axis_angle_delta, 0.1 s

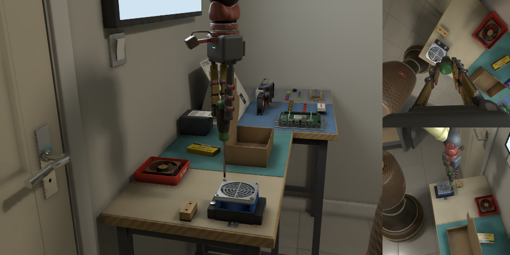R 561 -49 255, 1 0 -100, 83 -56 0, 31. Camera 104 754 506, 54 -78 -30, -83 -56 -3

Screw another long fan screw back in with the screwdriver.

position: -0.1 -0.1 0.1; rotation: 0.00 0.00 1.00 25.0; gripper: 1.9
